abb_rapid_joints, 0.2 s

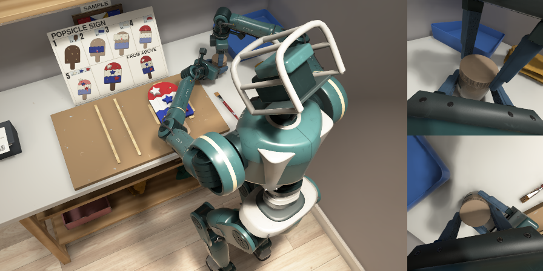R joints 81 33 -76 72 -99 98 159, 561 -213 77, -2 0 -100, -86 51 2, 63. L joints 56 -4 -62 55 -87 36 -50, 559 -214 36, 20 -90 -39, -97 -23 3, 65. Torso joints 364. Base. Camera -318 565 1158, 44 -36 -82, -59 -81 4
T_ROB_R: MoveAbsJ [81.2,32.9,-75.6,72.5,-99.3,97.9,159.0], vmax, fine, tool0;
T_ROB_R: g_MoveTo 63.5;
T_ROB_L: MoveAbsJ [55.9,-3.6,-62.2,54.9,-87.4,36.1,-50.4], vmax, fine, tool0;
T_ROB_L: g_MoveTo 65.1;
Set_torso [364.1];
Set_base [0.0,0.0,0.0];

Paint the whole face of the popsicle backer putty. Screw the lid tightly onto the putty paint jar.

T_ROB_R: MoveAbsJ [81.0,33.3,-75.7,72.7,-100.5,96.6,160.8], vmax, fine, tool0;
T_ROB_R: g_MoveTo 53.6;
T_ROB_L: MoveAbsJ [56.2,-2.6,-65.3,57.9,-94.0,30.9,-41.5], vmax, fine, tool0;
T_ROB_L: g_MoveTo 55.3;
Set_base [0.0,0.1,0.0];
